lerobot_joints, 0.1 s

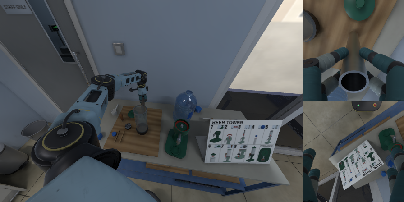R joints -13 147 51 89 -32 107 132, 364 -190 653, 0 0 -100, 0 100 0, 112, tips 19 -66 131, 19 66 131, -19 66 131, -19 -66 131. L joints 80 56 -98 47 -83 74 44, 532 521 193, 0 0 -100, 60 80 0, 15, tips 19 16 130, 19 -15 130, -19 -14 130, -19 14 130. Torso joints 821. Base. Head 41 42. Camera 116 56 748, 55 49 -68, 66 -75 0
{"right_j1.pos": -12.5, "right_j2.pos": 146.5, "right_j3.pos": 50.9, "right_j4.pos": 88.8, "right_j5.pos": -32.1, "right_j6.pos": 107.3, "right_j7.pos": 131.7, "right_grip.pos": 100, "right_thumb_x.pos": 18.6, "right_thumb_y.pos": -65.8, "right_thumb_z.pos": 131.2, "right_index_x.pos": 18.6, "right_index_y.pos": 65.7, "right_index_z.pos": 131.2, "right_middle_x.pos": -18.6, "right_middle_y.pos": 65.7, "right_middle_z.pos": 131.2, "right_ring_x.pos": -18.6, "right_ring_y.pos": -65.7, "right_ring_z.pos": 131.2, "left_j1.pos": 79.9, "left_j2.pos": 55.8, "left_j3.pos": -98.1, "left_j4.pos": 47.4, "left_j5.pos": -82.9, "left_j6.pos": 73.7, "left_j7.pos": 44.4, "left_grip.pos": 13, "left_thumb_x.pos": 18.6, "left_thumb_y.pos": 15.9, "left_thumb_z.pos": 130.1, "left_index_x.pos": 18.6, "left_index_y.pos": -15.3, "left_index_z.pos": 130.0, "left_middle_x.pos": -18.6, "left_middle_y.pos": -13.6, "left_middle_z.pos": 129.9, "left_ring_x.pos": -18.6, "left_ring_y.pos": 14.0, "left_ring_z.pos": 130.0, "t1.pos": 821.4, "forward.pos": 0.0, "left.pos": 0.0, "turn_left.pos": 0.0, "pan.pos": 41.4, "tilt.pos": 42.4}

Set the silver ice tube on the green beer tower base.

{"right_j1.pos": -12.5, "right_j2.pos": 146.4, "right_j3.pos": 50.9, "right_j4.pos": 89.0, "right_j5.pos": -32.2, "right_j6.pos": 107.2, "right_j7.pos": 131.8, "right_grip.pos": 100, "right_thumb_x.pos": 18.6, "right_thumb_y.pos": -65.8, "right_thumb_z.pos": 131.2, "right_index_x.pos": 18.6, "right_index_y.pos": 65.7, "right_index_z.pos": 131.2, "right_middle_x.pos": -18.6, "right_middle_y.pos": 65.7, "right_middle_z.pos": 131.2, "right_ring_x.pos": -18.6, "right_ring_y.pos": -65.7, "right_ring_z.pos": 131.2, "left_j1.pos": 82.1, "left_j2.pos": 56.3, "left_j3.pos": -100.9, "left_j4.pos": 48.5, "left_j5.pos": -81.5, "left_j6.pos": 73.7, "left_j7.pos": 44.8, "left_grip.pos": 0, "left_thumb_x.pos": 18.6, "left_thumb_y.pos": 7.6, "left_thumb_z.pos": 127.9, "left_index_x.pos": 18.6, "left_index_y.pos": -3.2, "left_index_z.pos": 125.7, "left_middle_x.pos": -18.6, "left_middle_y.pos": -1.6, "left_middle_z.pos": 125.6, "left_ring_x.pos": -18.6, "left_ring_y.pos": 1.5, "left_ring_z.pos": 125.8, "t1.pos": 822.1, "forward.pos": -0.1, "left.pos": 0.1, "turn_left.pos": 0.0, "pan.pos": 41.3, "tilt.pos": 42.4}
